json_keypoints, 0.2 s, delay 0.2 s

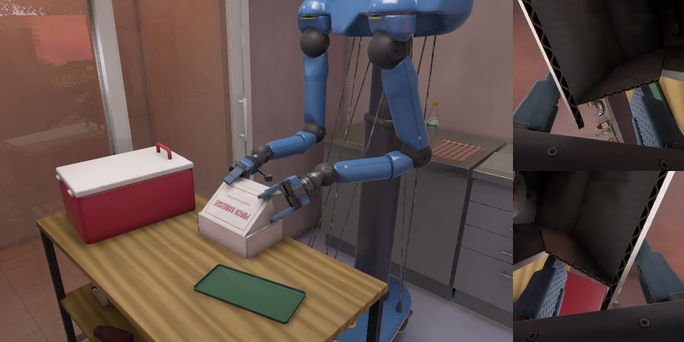R 540 26 134, 80 54 -25, -8 51 85, 68. L 468 216 133, 96 14 -26, -29 43 -85, 68. Base. Camera 890 1212 674, -34 -87 -36, -93 37 -2
{"right": {"points": [443.7, -38.9, 164.5, 543.2, 3.5, 96.4, 536.4, 48.8, 171.8]}, "left": {"points": [353.5, 198.9, 163.8, 455.2, 234.9, 95.2, 481.2, 196.8, 170.3]}, "base": [0.0, 0.0, 0.000]}

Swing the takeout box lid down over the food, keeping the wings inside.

{"right": {"points": [453.8, -50.6, 179.5, 552.0, -6.2, 113.8, 546.9, 34.6, 180.4]}, "left": {"points": [353.5, 199.1, 163.6, 455.1, 235.1, 94.9, 481.1, 196.9, 170.0]}, "base": [-0.2, 0.1, 0.000]}
